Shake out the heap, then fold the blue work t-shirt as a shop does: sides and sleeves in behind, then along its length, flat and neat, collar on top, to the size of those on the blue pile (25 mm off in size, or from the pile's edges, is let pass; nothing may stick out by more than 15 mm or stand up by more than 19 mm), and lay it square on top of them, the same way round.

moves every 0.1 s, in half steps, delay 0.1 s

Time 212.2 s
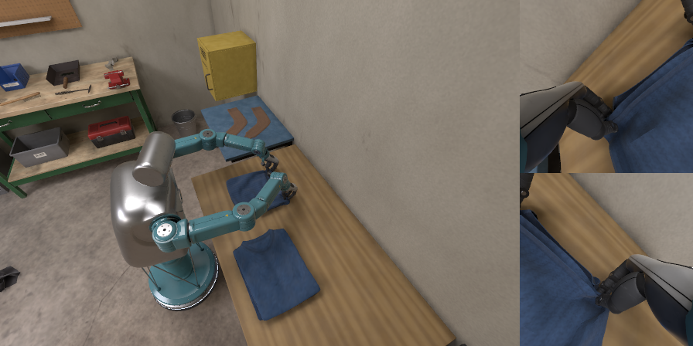C548 R536775451484599494590517539001t514533624i521546624m506552626e482715383 L514775501484598493410483461003t515467625i521450625m504450626e428716508

R498472497502502493500 L497472500504500492500
R494458495503500490500t507541479m501484491e508464471 L494456499504500489500
R491450495504500489500i497476486e507464467 L492448496504500489500i498525487
R489446496504500489500e506466468 L489446496504500489500e482464526
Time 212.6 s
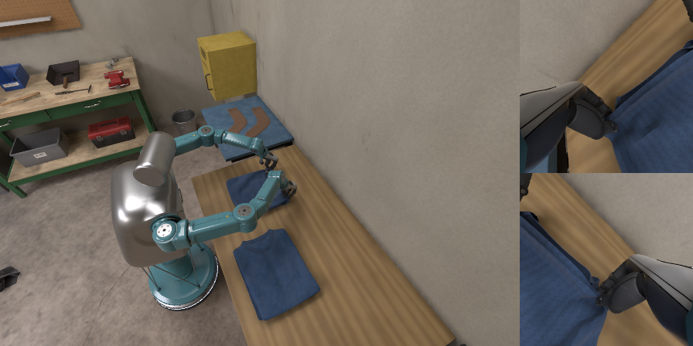C548 R535769450490599496591511539000t513534624i521547624m504551626e484711379 L513769501490599495409489461002t515467625i521449625m504451626e426713512

R488444494504500489500e505468471 L488444494504500489500m501516491
R484442492506500488500e503466465 L484442495506500488500i498525486
R480438490507500487500e502462463 L480438493506500485500t505457478
R476436488506500485500e499464460 L476436488506500485500
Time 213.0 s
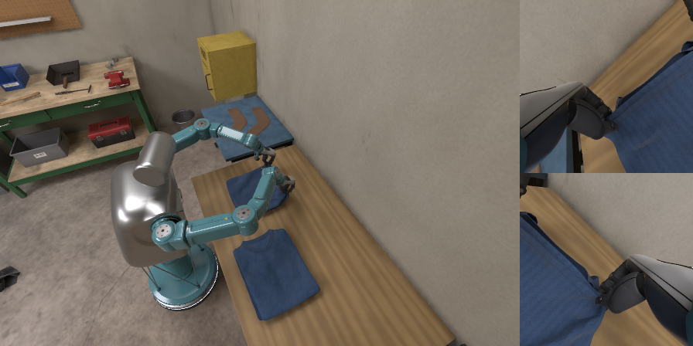C548 R532755449500600501592500539000t513534624i521546624m504551626e485702370 L510755500501600500408501460002t515467625i521450625m504451626e420704519

R473434488506500485500e498466461 L473434488506500485500
R469430486506500485500e496464462 L469430486506500485500
R469432486506500485500e494464466 L467432487506500485500
R478456491 L478456491t505456478
